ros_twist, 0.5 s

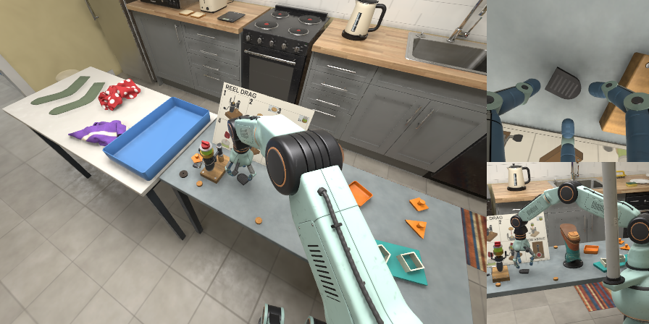R 520 358 814, 0 0 -100, 50 86 0, 65, tips 0 -47 146, 33 19 146, -32 19 147. Base. Camera 45 229 1517, 59 15 -79, 25 -97 0

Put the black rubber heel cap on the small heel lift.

twist: {linear: {x: 0.001, y: -0.002, z: -0.032}, angular: {x: 0.02, y: 0.01, z: -0.02}}
gripper: {position: 0.065}
thumb: {thumb_x: 0.000, thumb_y: 0.000, thumb_z: 0.000}
index: {index_x: 0.000, index_y: 0.000, index_z: 0.000}
middle: {middle_x: 0.000, middle_y: 0.000, middle_z: 0.000}
cmd_vel: {linear: {x: 0.000, y: 0.000}, angular: {z: 0.000}}
